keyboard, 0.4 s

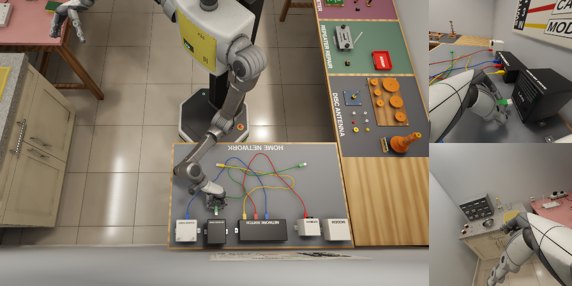R -555 842 727, -16 63 -76, -96 8 27, 104, tips 9 -10 133, 25 112 135, 7 113 135, -11 113 131. L 31 1241 113, 1 75 -66, -100 -2 -3, 1, tips 18 -39 122, 19 -63 124, 7 -49 67, -11 -46 60. Base. Camera 1277, 2 94 33, 100 -2 0

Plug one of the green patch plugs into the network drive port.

L> s16 x1
